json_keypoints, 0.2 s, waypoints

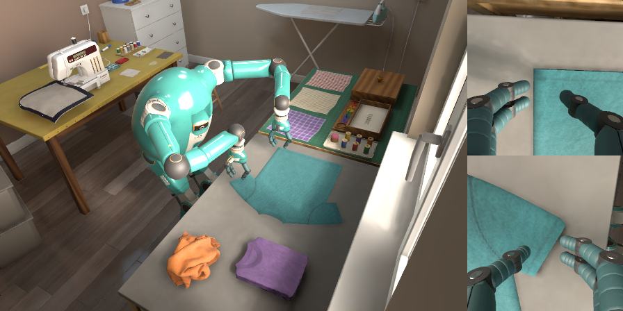R 421 -140 41, -1 0 -100, -100 1 1, 37, tips 0 -27 146, 12 27 147, -12 27 147. L 499 147 47, 0 0 -100, 100 0 0, 37, tips 0 27 146, 12 -27 147, -12 -27 147. Base. Camera 1019 -1112 1066, -42 66 -62, 86 50 -5
{"right": {"points": [422.5, -140.7, 160.7, 449.6, -140.5, 40.4, 392.8, -139.9, 41.0], "thumb": [0.0, -27.3, 145.6], "index": [11.5, 26.6, 147.1], "middle": [-11.5, 26.6, 147.1]}, "left": {"points": [498.5, 147.9, 166.9, 527.4, 147.3, 47.0, 470.4, 147.6, 46.8], "thumb": [0.0, 27.1, 145.5], "index": [11.5, -26.9, 146.7], "middle": [-11.5, -26.9, 146.7]}, "base": [0.0, 0.0, 0.000]}

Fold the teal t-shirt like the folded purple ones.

{"right": {"points": [423.0, -140.8, 147.7, 449.6, -140.5, 27.3, 392.7, -139.9, 28.1], "thumb": [0.0, -27.7, 145.7], "index": [11.5, 26.4, 147.2], "middle": [-11.5, 26.4, 147.2]}, "left": {"points": [500.7, 148.1, 153.9, 528.2, 147.9, 33.7, 471.1, 148.1, 34.2], "thumb": [0.0, 27.4, 145.6], "index": [11.5, -26.9, 146.8], "middle": [-11.5, -26.9, 146.8]}, "base": [0.0, -0.2, 0.000]}
